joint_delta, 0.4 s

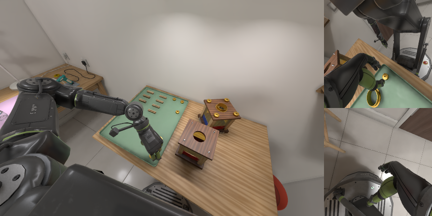R joints -35 14 -4 41 -91 8 -135, -64 -311 445, 37 52 -77, -37 -67 -64, 96, tips 15 -12 123, 21 106 124, 4 106 125, -13 107 122, -28 104 102. L joints 86 58 -110 129 108 -52 -64, 250 133 911, -1 0 -100, 52 85 0, 36, tips 15 -22 124, 23 -72 126, 7 -73 125, -10 -41 66, -21 -39 60. Torso joints 457. Base. Head 19 48. Camera 94 26 1425, 63 22 -74, 32 -95 0

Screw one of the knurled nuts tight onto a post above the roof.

Ri500500500r500500500 L491497497494493505495493t500497499i500502499m500502500r500500499l501500500 B500500500
